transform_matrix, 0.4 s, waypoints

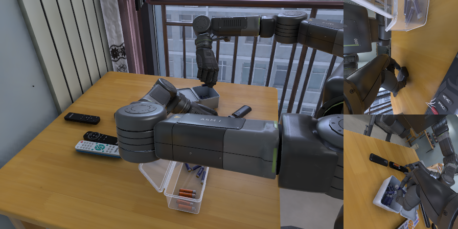R 557 -139 76, 5 21 -98, -84 54 7, 0, tips 18 35 107, 19 56 108, 6 45 63, -10 43 56, -22 42 51. L 430 7 13, -5 -65 -76, 100 -8 0, 17, tips 13 -26 123, 14 -70 125, 7 -45 62, -10 -43 55, -22 -42 51. Base. Camera 54 589 573, 56 -59 -58, -75 -66 -5
right matrix: -0.538 -0.841 0.053 0.557 -0.817 0.536 0.212 -0.139 -0.206 0.071 -0.976 0.076; gripper: 0.000; thumb: 0.018 0.035 0.107; index: 0.019 0.056 0.108; middle: 0.006 0.045 0.063; ring: -0.010 0.043 0.056; little: -0.022 0.042 0.051
left matrix: 0.064 0.997 -0.049 0.430 0.759 -0.081 -0.647 0.007 -0.649 0.004 -0.761 0.013; gripper: 0.017; thumb: 0.013 -0.026 0.123; index: 0.014 -0.070 0.125; middle: 0.007 -0.045 0.062; ring: -0.010 -0.043 0.055; little: -0.022 -0.042 0.051
base: 0.000 0.000 0.000

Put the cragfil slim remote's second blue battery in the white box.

right matrix: -0.539 -0.841 0.052 0.557 -0.817 0.536 0.211 -0.139 -0.205 0.072 -0.976 0.050; thumb: 0.018 0.040 0.104; index: 0.019 0.051 0.106; ring: -0.011 0.043 0.056; little: -0.022 0.042 0.052
left matrix: 0.065 0.997 -0.050 0.429 0.760 -0.082 -0.645 0.004 -0.647 0.004 -0.763 0.007; gripper: 0.002; thumb: 0.021 -0.065 0.106; index: 0.022 -0.029 0.106; middle: 0.007 -0.044 0.063
